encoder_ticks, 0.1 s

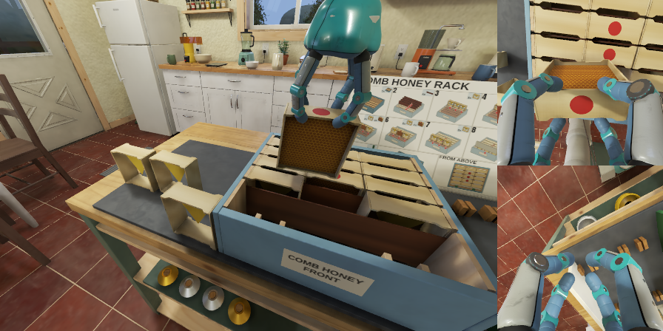R joints 53 100 -69 129 87 -68 22, 317 -424 213, 2 -2 -100, 92 38 1, 22, tips 0 -18 123, 18 0 123, 0 18 123, -18 0 123. L joints 80 32 -65 96 -101 99 46, 452 80 270, 8 7 -99, 85 -53 4, 55, tips 0 34 123, 34 0 123, 0 -34 123, -34 0 123. Torso joints 527. Base. Head 28 34. Camera 154 42 359, 73 39 -56, 48 -88 0
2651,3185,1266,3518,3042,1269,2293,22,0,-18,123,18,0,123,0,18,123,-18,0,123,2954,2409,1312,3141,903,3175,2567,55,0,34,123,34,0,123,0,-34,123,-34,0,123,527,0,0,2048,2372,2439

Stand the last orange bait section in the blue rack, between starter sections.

2653,3186,1268,3519,3044,1267,2294,22,0,-18,123,19,0,123,0,18,123,-18,0,124,2995,2347,1278,3111,908,3160,2561,40,0,32,123,29,0,122,0,-30,122,-29,0,122,526,0,0,2048,2372,2439
